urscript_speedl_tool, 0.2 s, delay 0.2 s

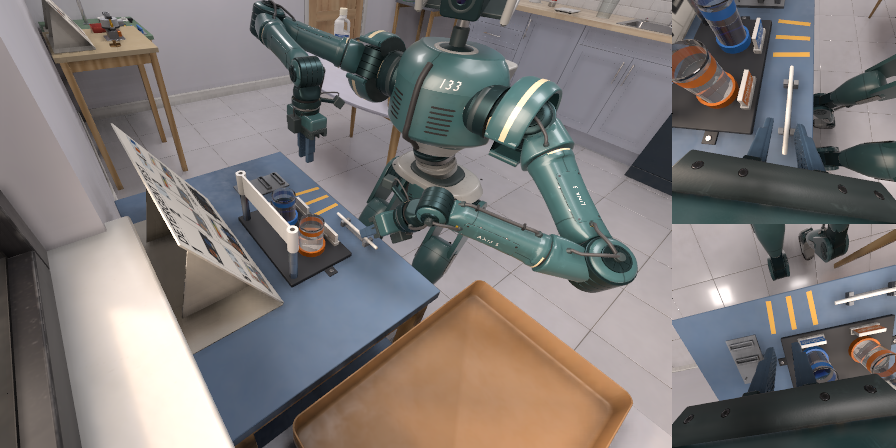R -49 454 769, 0 100 1, 60 1 -80, 22. L 121 546 585, -45 77 46, 83 17 53, 30. Base. Camera 599, 4 67 74, 100 -7 0

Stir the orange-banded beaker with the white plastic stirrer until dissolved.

speedl(in_tool([0.000, 0.000, 0.000, 0.00, 0.00, 0.00]), a=5) # right
rq_move(203) # right
speedl(in_tool([-0.008, -0.001, -0.007, -0.06, 0.07, -0.12]), a=5) # left
rq_move(186) # left
set_base([0.000, 0.000, 0.00])
